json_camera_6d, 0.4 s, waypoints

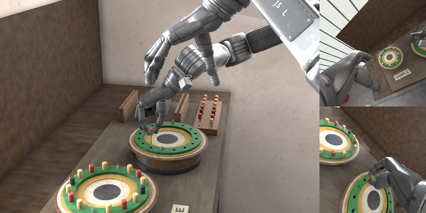R -24 64 1079, -2 92 38, -100 -4 2, 5, tips 14 36 124, 24 55 125, 6 58 125, -10 41 61, -21 40 55. L 45 -54 716, 1 92 39, 98 8 -20, 96, tips 15 12 123, 21 -106 124, 4 -106 125, -13 -107 122, -28 -104 102. Base. Camera 620, 0 -92 -39
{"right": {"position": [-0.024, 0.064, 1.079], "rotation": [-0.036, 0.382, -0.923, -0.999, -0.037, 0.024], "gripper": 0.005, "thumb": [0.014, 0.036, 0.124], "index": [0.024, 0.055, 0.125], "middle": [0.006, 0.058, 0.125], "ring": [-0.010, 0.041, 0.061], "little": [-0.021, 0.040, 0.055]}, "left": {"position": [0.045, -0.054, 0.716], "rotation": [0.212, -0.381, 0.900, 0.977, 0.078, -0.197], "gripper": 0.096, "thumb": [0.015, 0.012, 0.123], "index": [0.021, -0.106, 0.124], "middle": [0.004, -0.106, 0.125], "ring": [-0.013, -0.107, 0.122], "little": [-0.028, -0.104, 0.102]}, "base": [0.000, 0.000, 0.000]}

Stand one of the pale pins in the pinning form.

{"right": {"position": [-0.024, 0.080, 1.085], "rotation": [-0.036, 0.381, -0.924, -0.999, -0.038, 0.024], "gripper": 0.000, "thumb": [0.014, 0.040, 0.123], "index": [0.023, 0.054, 0.125], "middle": [0.006, 0.056, 0.124], "ring": [-0.010, 0.041, 0.061], "little": [-0.021, 0.040, 0.055]}, "left": {"position": [0.045, -0.054, 0.716], "rotation": [0.212, -0.380, 0.900, 0.977, 0.078, -0.197], "gripper": 0.096, "thumb": [0.015, 0.012, 0.123], "index": [0.021, -0.106, 0.124], "middle": [0.004, -0.106, 0.125], "ring": [-0.013, -0.107, 0.122], "little": [-0.028, -0.104, 0.102]}, "base": [0.000, 0.000, 0.000]}
